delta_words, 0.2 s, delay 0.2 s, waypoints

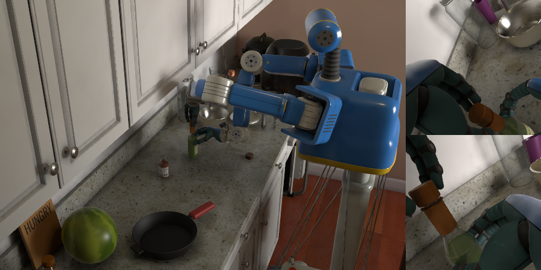R -41 1104 1974, -91 38 -19, -20 0 98, 35, tips 14 21 124, 22 71 125, 4 71 125. L -49 1008 1969, 0 100 0, 36 0 -93, 36, tips 15 -22 124, 21 -73 125, 4 -73 125. Camera 1194, 0 48 88, 100 0 0

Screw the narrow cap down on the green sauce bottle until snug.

R down 1 near 1 tipright 1 close 15t506539486i499473490m500488496 L down 1 away 2 cw 1 close 9t500495500i500504500m500505500
